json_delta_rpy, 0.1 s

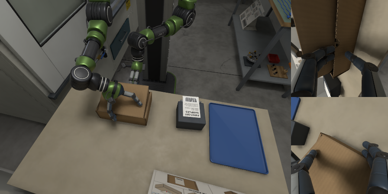R 684 -17 898, 23 44 -87, 52 -81 -28, 116, tips 0 -68 145, 12 65 147, -12 65 147. L 536 -18 871, 82 -2 -57, -57 1 -82, 25, tips 0 22 145, 12 -20 146, -12 -20 146. Base. Camera 993 153 1472, -56 -14 -82, -18 98 -4

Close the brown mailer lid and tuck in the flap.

{"right": {"position": {"x": 0.1, "y": 0.3, "z": -0.8}, "rotation": {"roll": -0.4, "pitch": -0.3, "yaw": 0.7}, "grip": 0.90}, "left": {"position": {"x": -0.7, "y": -0.7, "z": 1.8}, "rotation": {"roll": -0.2, "pitch": -1.2, "yaw": 0.0}, "grip": 0.21}}
